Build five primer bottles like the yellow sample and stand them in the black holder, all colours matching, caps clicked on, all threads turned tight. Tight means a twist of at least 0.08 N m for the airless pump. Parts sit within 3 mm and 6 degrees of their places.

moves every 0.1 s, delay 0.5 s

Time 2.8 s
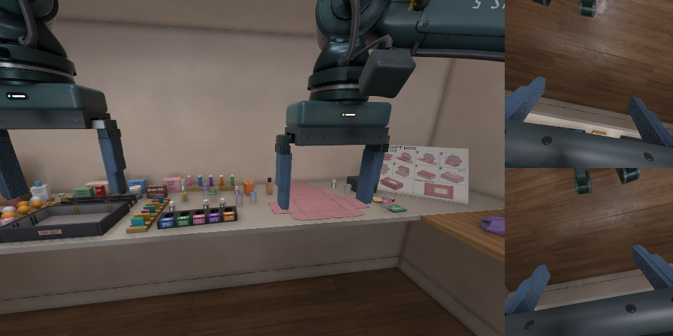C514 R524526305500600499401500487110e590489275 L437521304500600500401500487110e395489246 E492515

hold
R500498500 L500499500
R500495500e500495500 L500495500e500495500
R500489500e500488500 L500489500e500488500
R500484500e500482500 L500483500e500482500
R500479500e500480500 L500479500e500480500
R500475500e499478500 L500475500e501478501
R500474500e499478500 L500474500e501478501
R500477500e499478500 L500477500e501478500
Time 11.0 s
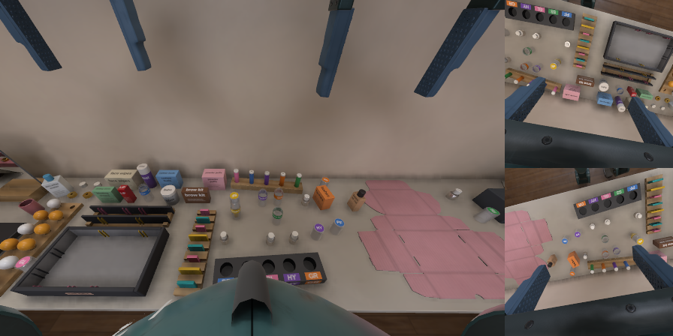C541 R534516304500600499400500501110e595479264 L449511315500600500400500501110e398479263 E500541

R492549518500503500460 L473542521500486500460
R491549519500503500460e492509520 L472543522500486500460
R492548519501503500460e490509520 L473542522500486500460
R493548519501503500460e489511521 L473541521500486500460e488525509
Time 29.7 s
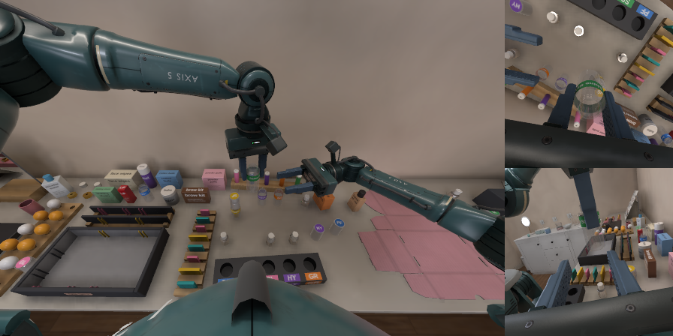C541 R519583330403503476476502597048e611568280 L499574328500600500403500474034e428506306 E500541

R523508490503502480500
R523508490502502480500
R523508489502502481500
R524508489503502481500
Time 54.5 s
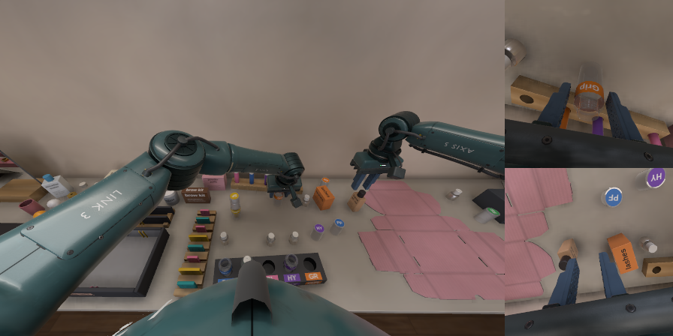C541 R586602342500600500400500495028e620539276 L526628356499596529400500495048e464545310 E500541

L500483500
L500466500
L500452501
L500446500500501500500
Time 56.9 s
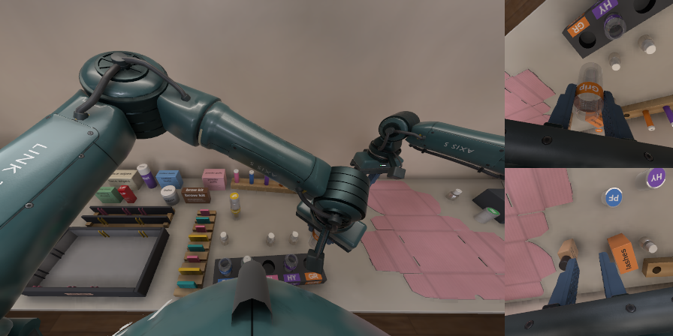C541 R586602342500600500400500495028e620539276 L540599297522595520435500576034e461521309 E500541

hold
hold
L500502499
L501504498
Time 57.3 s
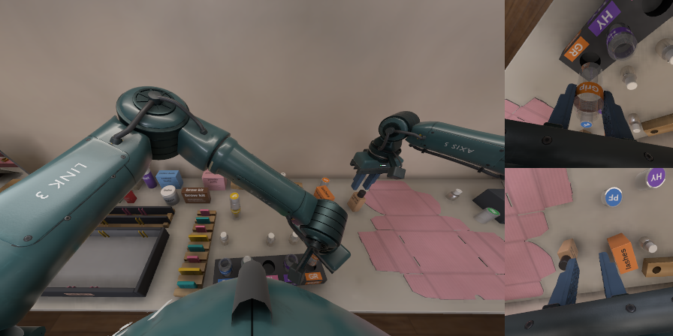C541 R586602342500600500400500495028e620539276 L540616296525596516446500584034e463530310 E500541

L501506498
L501507499
L500512499e500512501
L499516500e500520501
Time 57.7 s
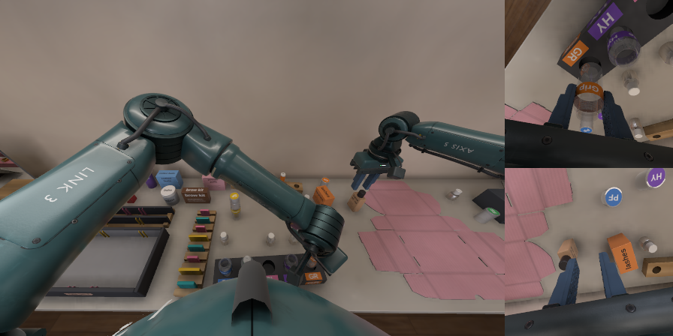C541 R586602342500600500400500495028e620539276 L540617296525596516446500584034e463530310 E500541

L499518500e498522502
Re501499500 L500517500e498521501
L500511500e499515500
hold
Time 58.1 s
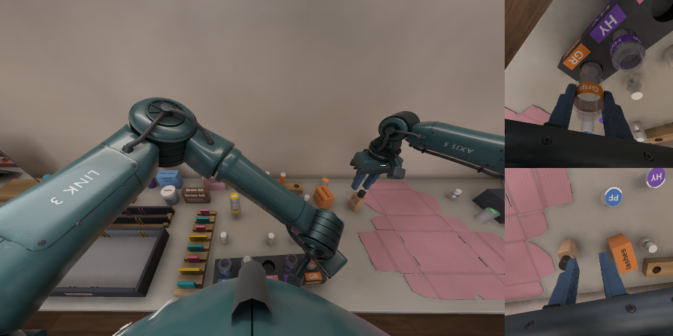C541 R586602342500600500400500495028e620539276 L541620295525596516446500584034e464533310 E500541

hold
hold
L500502500500500500508
hold
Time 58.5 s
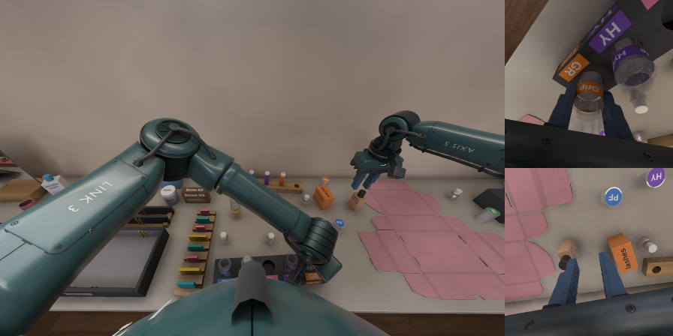C541 R586602342500600500400500495028e620539276 L541626295525596516446500584034e464540310 E500541

hold
L500501500
R498500501500501500500 L500498500
R488500505500505500500 L500484500
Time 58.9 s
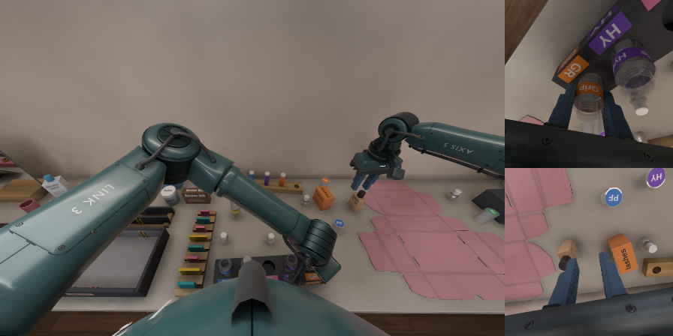C541 R586603342500600500400500495028e620539276 L541627295525595516446500584036e463542311 E500541

R476500510500510500500 L500469501500499500500
R466500513500514500500 L499458502500495500500
R462500515500517500500 L496456505500490500500
R460501516500518500500 L489461513500485500500
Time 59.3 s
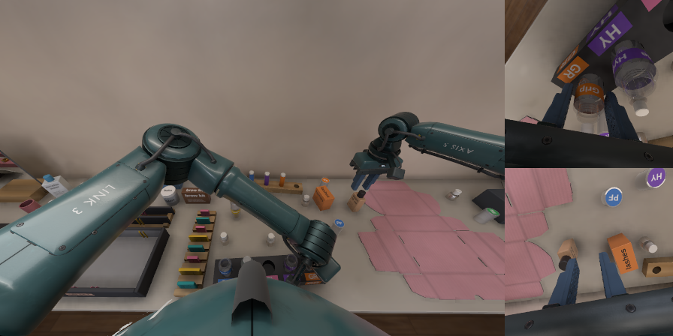C541 R586603343500600500400500496028e620539277 L541627295525595516446500584042e463542310 E500541

R459503516500518500514 L480469523500483500500
R462507515500517500500 L471479533500483500500
R468511513501517501500 L466488539500484500491
R476516510501517501500 L464494542500485500500
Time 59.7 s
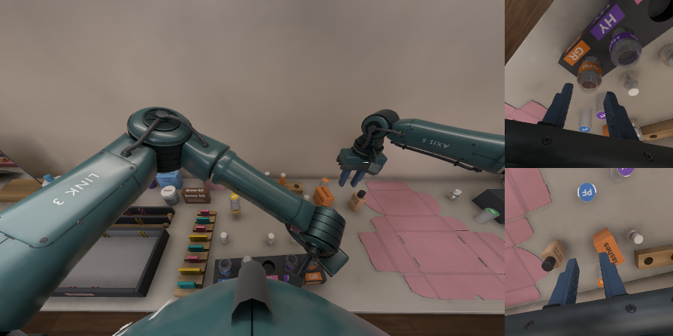C541 R573603348500600500401500514028e614539285 L540612296524595518440500580042e461533311 E500541

R483521507500517500500 L463498542500486500500
R489528504500518500500 L462500543500486500500
R494533502500517500500 L462500543500486500500
R499534501500513500500 L463500542500485501500
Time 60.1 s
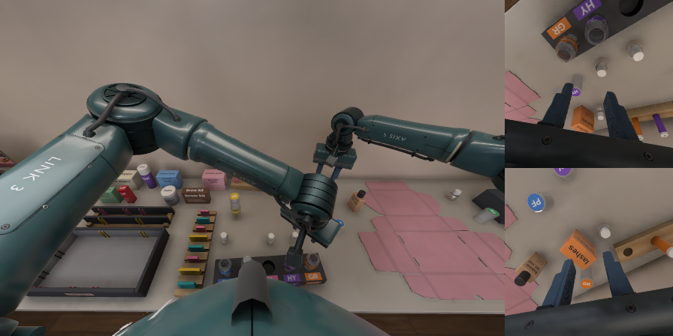C541 R558605354500600500408500539042e603541296 L529602309519595523422500563037e449527313 E500541

R500530500500508501500e496509502 L462500542500485501500
R500518500501504501500e498506501 L462500542500485500500
Re500503500 L462500542500485500500
L463500541500485500500
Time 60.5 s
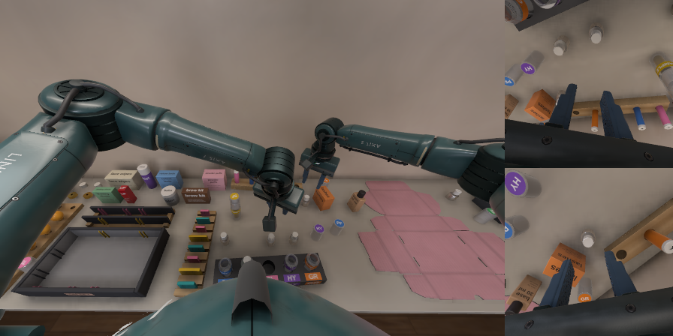C541 R552616356500600500421501561042e598546299 L514602327514595526411501546033e435526313 E500541

L463501540500485500500
L463500541501485500500
R500500500 L464500540501485501500
L469500535500487501500
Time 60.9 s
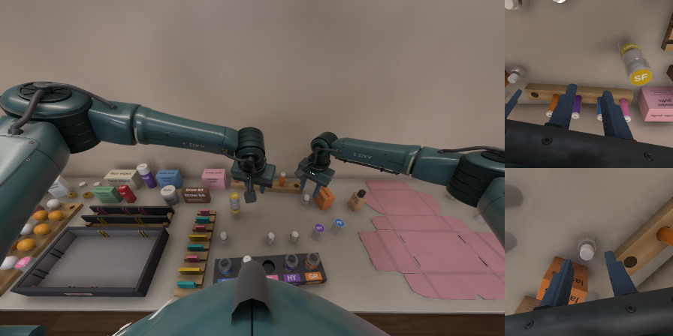C541 R552624356500600500426500567042e597549299 L499601345508596528403500525033e424527312 E500541

L476500527500490500500
L487500515
hold
L500499500
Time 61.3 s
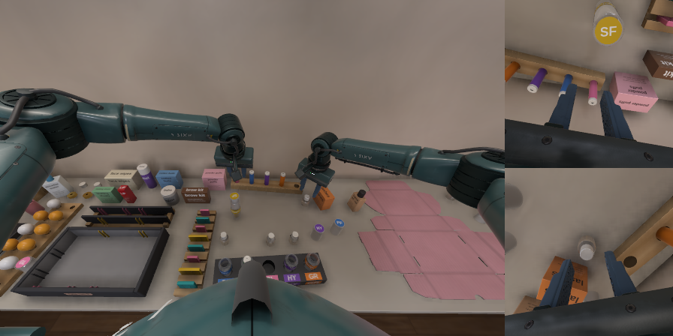C541 R552624356500600500426500567042e597549299 L484601363501596530400500504033e420529311 E500541

hold
R500503500 L500500500
R500518499
R501534498
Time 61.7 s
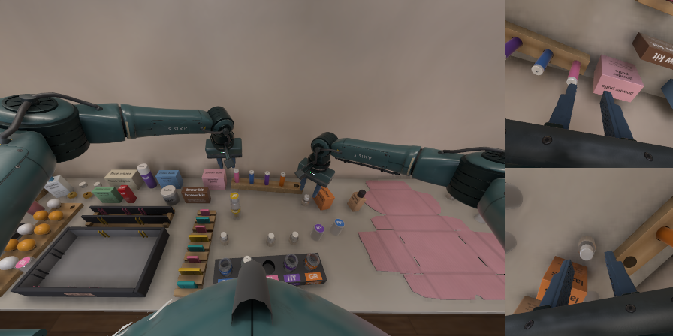C541 R552624356500600500426500567042e597549299 L477601370499596529400500495033e419530311 E500541

R501537497
R500528499
R500515500
hold
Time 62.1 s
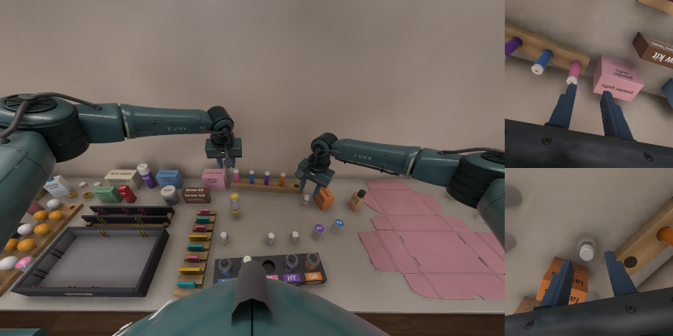C541 R552627356500600500426500567042e597550299 L477601370499596530400500495033e419530311 E500541

hold
R500500500500500500480
hold
hold
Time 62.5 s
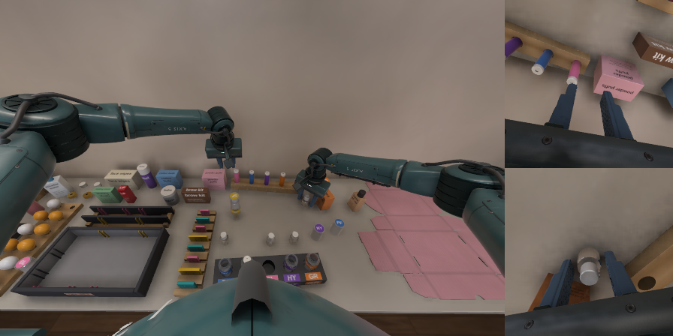C541 R553639355500600500426500567042e595556300 L477601370499596530400500495033e419530311 E500541

hold
hold
hold
R499497500500500500492
R499485500
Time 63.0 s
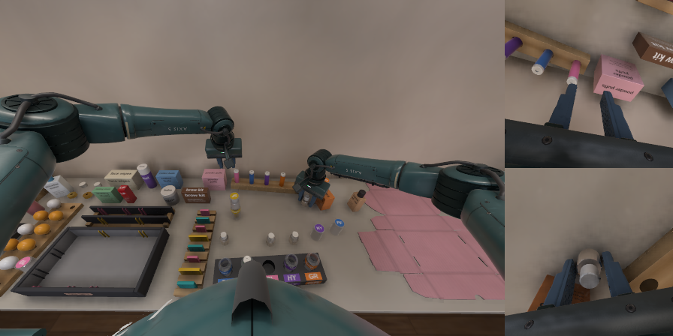C541 R553639355500600500426500567029e595556299 L477601370499596530400500495033e419530311 E500541

R500470500
R501456500
R501449500
R499448499499496500500
R498453498499491499500
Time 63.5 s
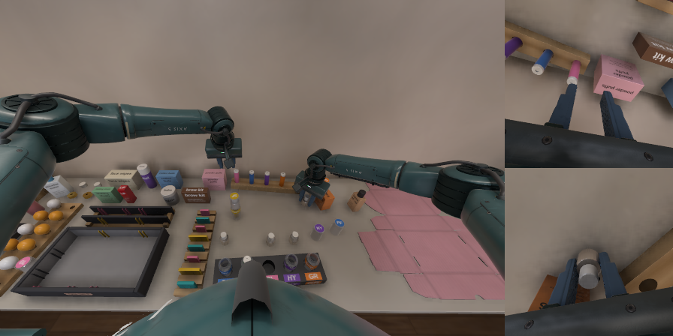C541 R552637355500600500426500567028e595555299 L477601370499596530400500495033e419530311 E500541

R494463493499486499500
R490471488500483500500e503484499
R483479480500481500500e504487498
R476484474500481500500e501490499
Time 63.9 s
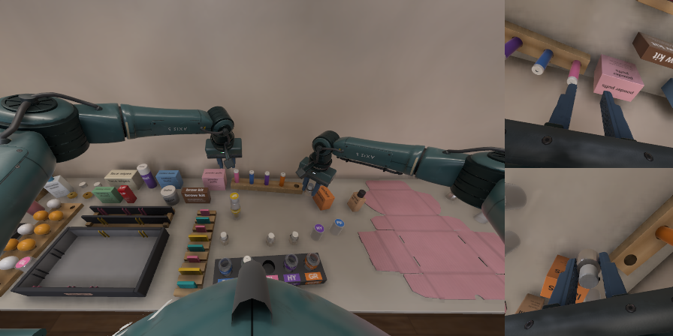C541 R552617356500600500424500565028e599546298 L477601370499596530400500495033e419530311 E500541

R469490467500482500500
R465493463499483500500
R463497460499483500500
R464499460499483500500
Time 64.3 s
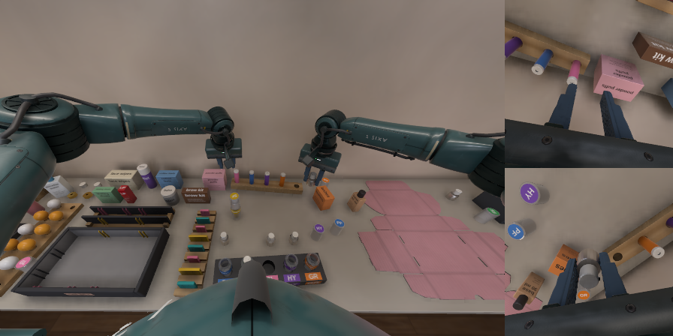C541 R549605352500600500413500549028e600541298 L477601370499596530400500495033e419530311 E500541

R465501460500482500500
R464501461500481500500
R464500461500481500500
R464500461499482500500
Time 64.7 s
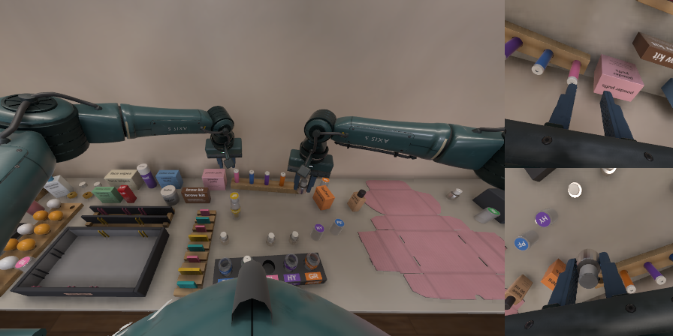C541 R534600336500600500402500522028e599537299 L477601370499596530400500495033e419530311 E500541

R464501461499483500500
R464503461499485501500e468500513
R465506461500484501500 Le501497500
R469508465500483500500
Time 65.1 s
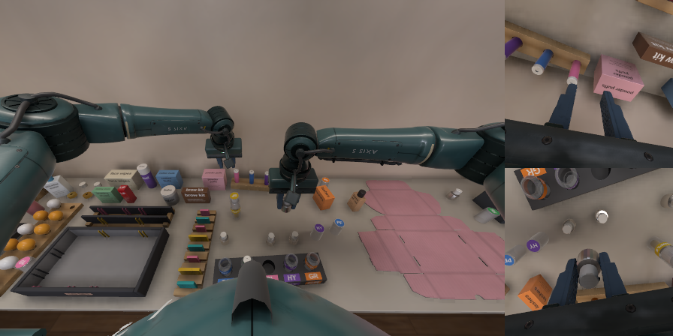C541 R521600322501600500400501498028e594538302 L477601370499596530400500495033e419530311 E500541

R474512472500482500500
R481517480500482500500
R490520489499486500500
R496521496499491500500
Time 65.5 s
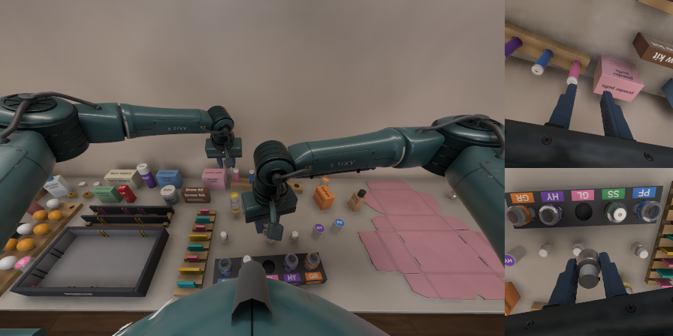C541 R505600305500600500403500474028e581537308 L477601370499596530400500495033e419530311 E500541

R500514500500496500500
R500506500
hold
hold
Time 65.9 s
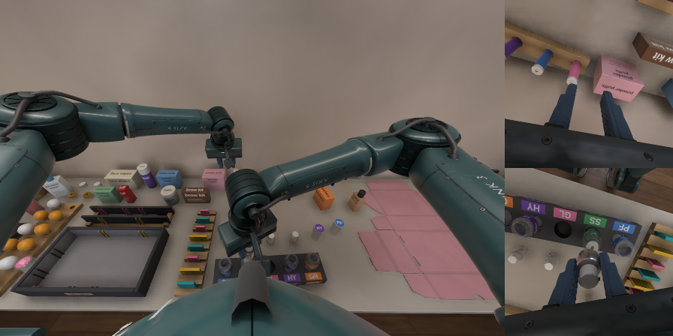C541 R495608294500600500414500448028e567542312 L477601370499596530400500495033e419529311 E500541

R500503501500500501500
R499507501
R499510501
R499511500
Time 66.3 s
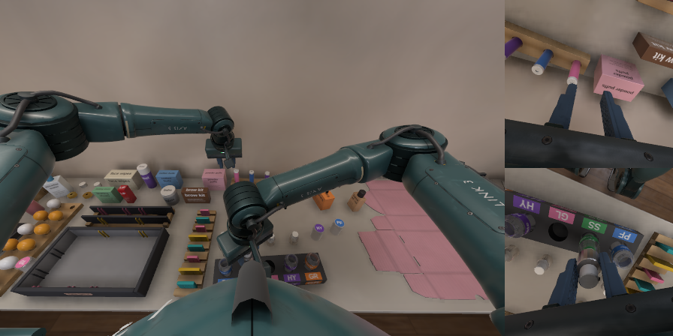C541 R495612294500600500416500445028e566544312 L477601370499596530400500495033e419529311 E500541

R500508500
R500505500
R500503501
R500503501
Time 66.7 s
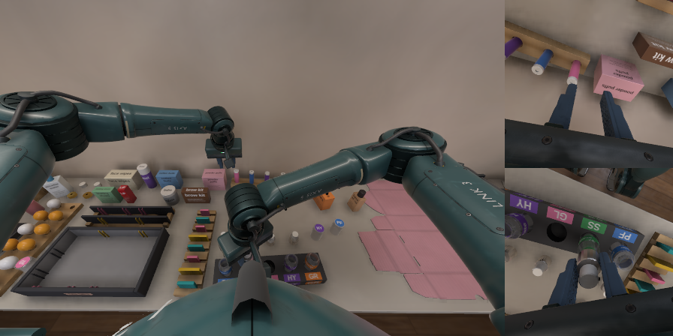C541 R494614294500600500416500445028e566545312 L477601370499596530400500495033e419529311 E500541

R500502500
R500502500
R500503500
R500505500
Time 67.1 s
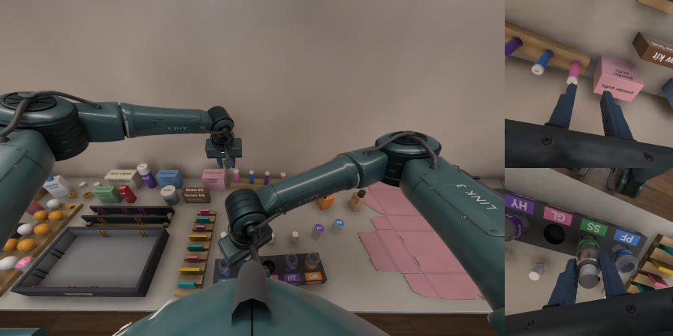C541 R494617294500600500416500445028e566547312 L477601370499596530400500495033e419529311 E500541

hold
hold
hold
R500503500500522500500
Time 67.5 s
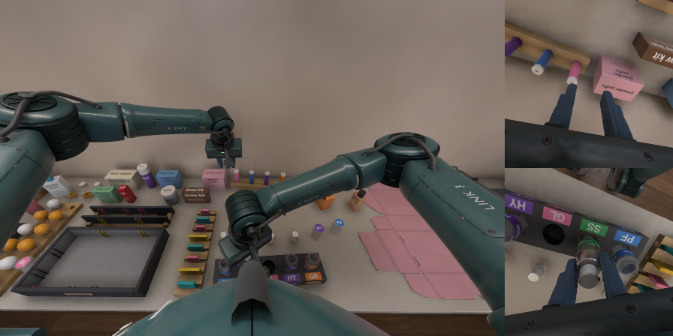C541 R494618294500600500416500445028e566547312 L477601370499596530400500495033e419529311 E500541

R501503500500544500500
R501503500500554501500
R501503500499555501500
R500503500499555501500
R500503500499554500500
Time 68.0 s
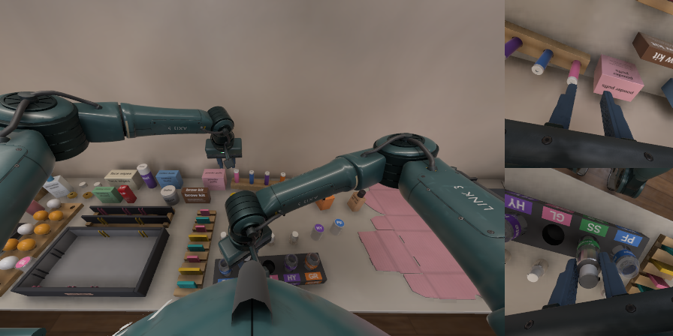C541 R494618294500600500415500448028e566548312 L477601370499596530400500495033e419529311 E500541

R500503499500555500500
R500503499500555501500
R500503500500555501500
R500503500499555501500
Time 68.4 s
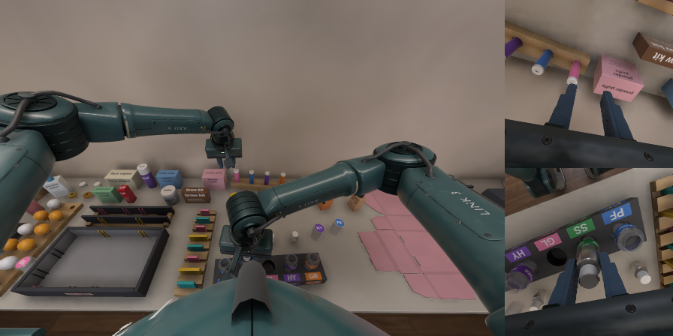C541 R495618295500600500405500530028e567553311 L477601370499596530400500495033e419529311 E500541

R500503500499555501500
R500503500500556501500
R500503500500555501500
R500503500500555500500
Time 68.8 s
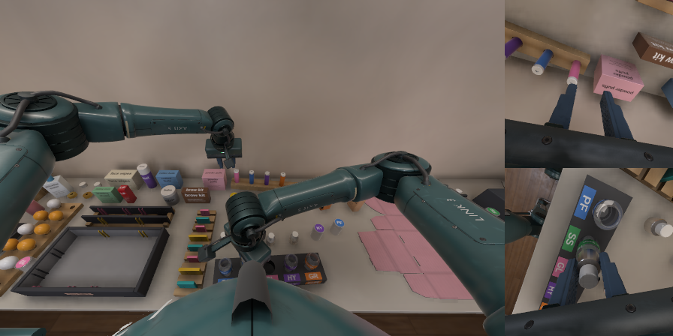C541 R495618294500600500445500583028e568556310 L477601370499596530400500495033e419529311 E500541

R500503500500555500500
R500503500500555500500
R500503500500555501500
R500503500500556501500
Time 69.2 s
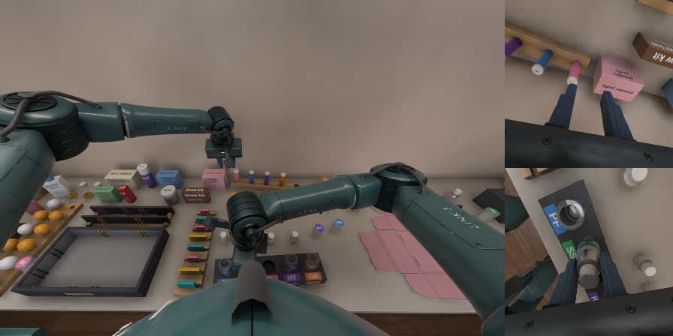C541 R495618294500600500529500596028e569564308 L477601370499596530400500495033e419529311 E500541

R500503500499555500500
R499503500499554500500e499507497
R499503500499555500500e500503499
R500503500500554501500e501498501
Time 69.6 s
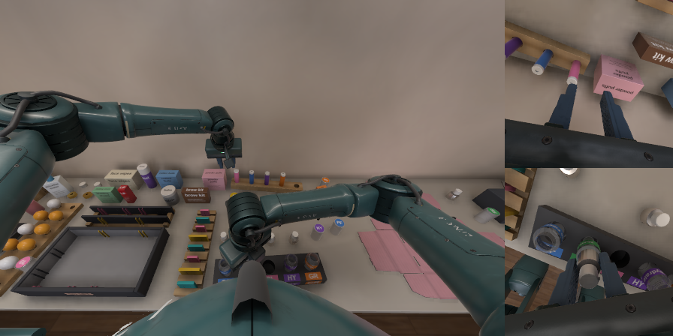C541 R495619294500600500588500547028e569570305 L477601370499596530400500495033e419529311 E500541

R500503500500555501500
R500503500499551501510e500509495
R499503500499534501500
R500502501500514500500
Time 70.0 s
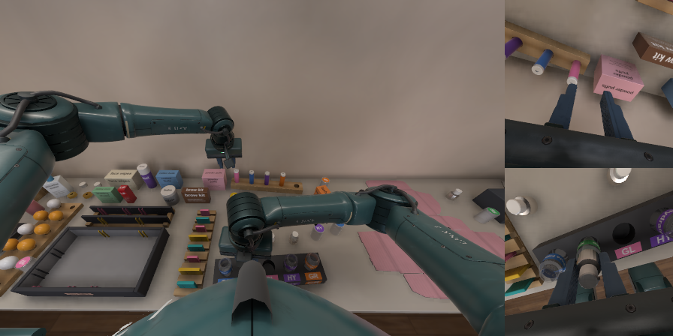C541 R495619294500600500596500472028e568574303 L477601370499596530400500495033e419529311 E500541

hold
R500499500500496500500
R500500500500477500500
R500500500500456500500
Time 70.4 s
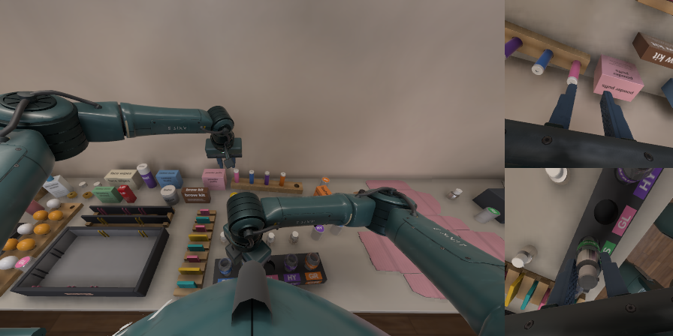C541 R494619294500600500558500418038e568576302 L477601370499596530400500495033e419529311 E500541

R500499500501445500500
R500498500501443500500
R500499500500443500500
R500499500500443499500
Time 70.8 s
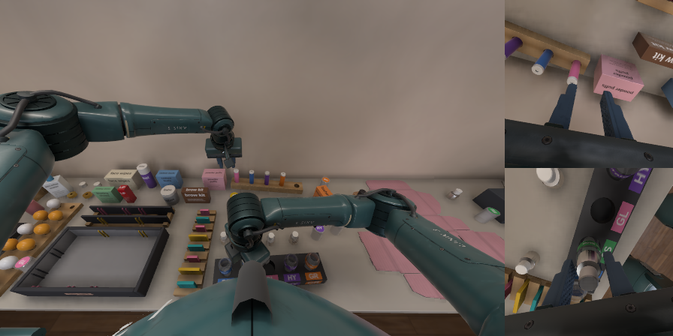C541 R494619294500600500566500425038e568575303 L477601370499596530400500495033e419529311 E500541

R500499501500442499500
R500499500500442500500
R500500500500442500500
R501500500500443500500
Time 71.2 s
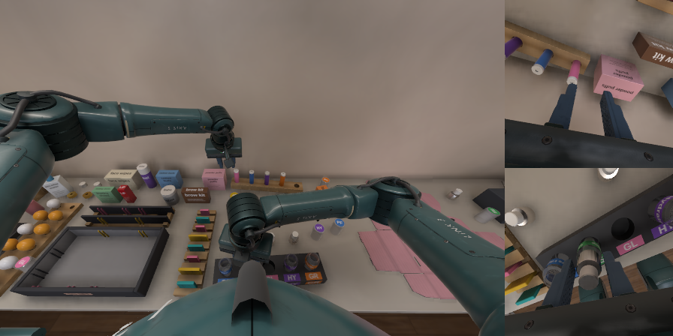C541 R494619294499600500600501495038e569568306 L477601370499596530400500495033e419529311 E500541

R500500500500443500500
R500500500500443500500
R500500500501443500500
R500500500501443500500
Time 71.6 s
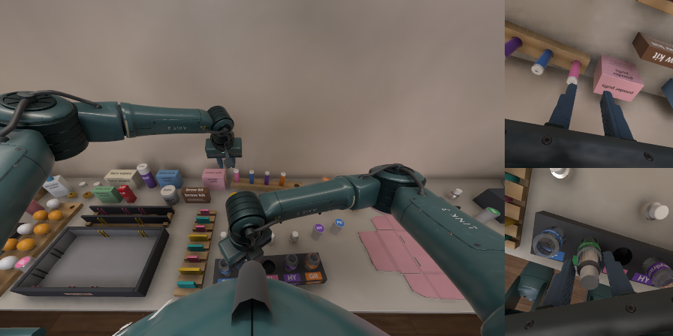C541 R495618294500600500570500571038e568561308 L477601370499596530400500495033e419529311 E500541

R500500500500443500500
R500500500500443499500
R500500500500443500500
R500500500500443500500
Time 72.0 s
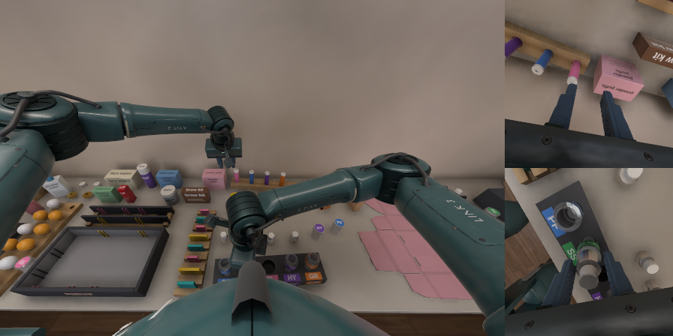C541 R495618294500600500495500600038e568556310 L477601370499596530400500495033e419529311 E500541

R500500500500442500500e496486502
R500500500501443499500
R500500500500443500500
R500500499500443500500
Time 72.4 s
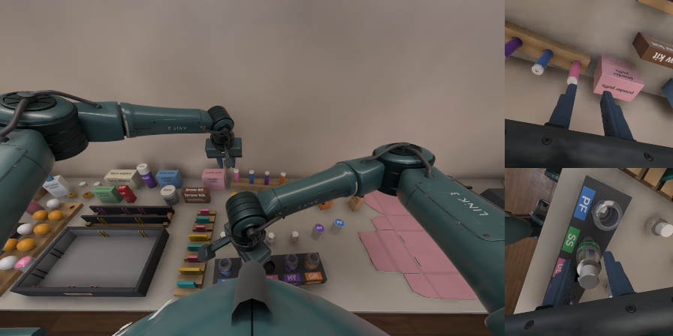C541 R495618294500600500431500572038e567552311 L477601370499596530400500495033e419529311 E500541

R500500500500443500500
R500500500501443499500
R500500500501443499500
R500500500500447500500
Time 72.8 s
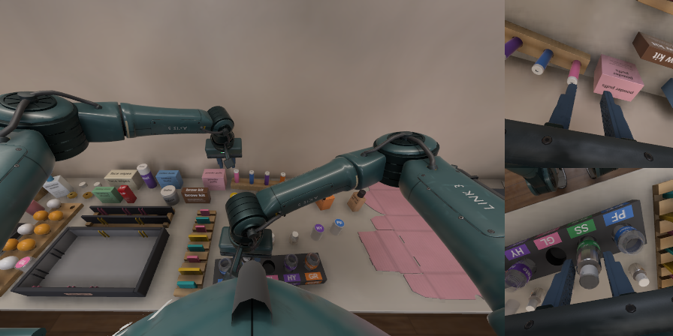C541 R495619294500600500400500497038e566547312 L477601370499596530400500495033e419529311 E500541

R500500500500466500500
R500500501500486500500
hold
R500500500500500500484
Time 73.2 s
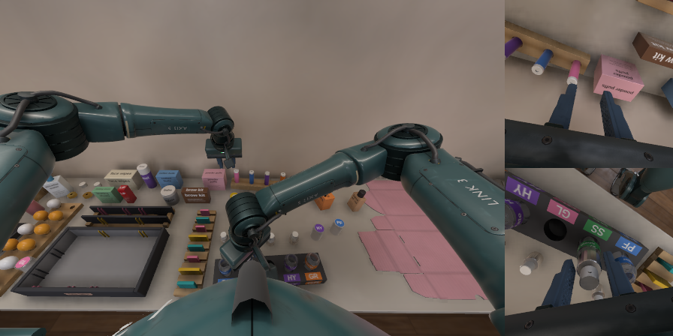C541 R495619294500600500443500418038e564542312 L477601370499596530400500495033e419529311 E500541

hold
hold
hold
hold
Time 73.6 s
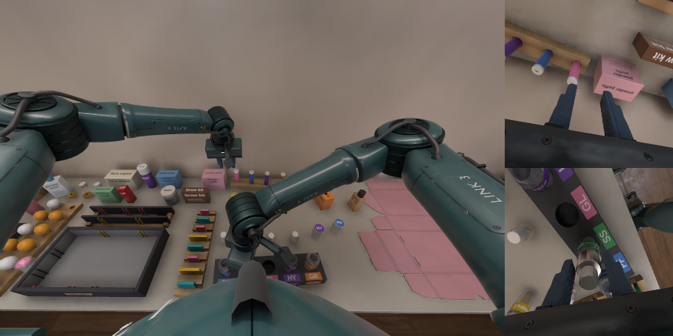C541 R495619294500600500471500404038e564541312 L477601370499596530400500495033e419529311 E500541

R500500500500500500492
hold
hold
hold
